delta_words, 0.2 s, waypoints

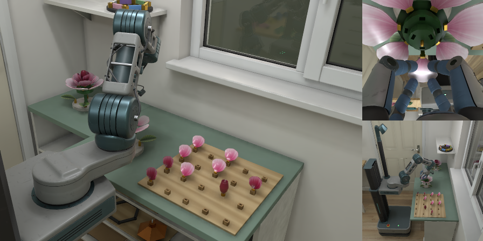R -217 619 1144, -30 86 -41, 21 -36 -91, 34, tips 0 -26 157, 26 0 158, 0 27 158, -27 0 158. Base. Camera 771, 2 47 88, 100 -4 0

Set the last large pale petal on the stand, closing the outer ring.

R right 1 away 1 tipaway 0 close 15t500523488i464500478m500464478r536500478 B500500500
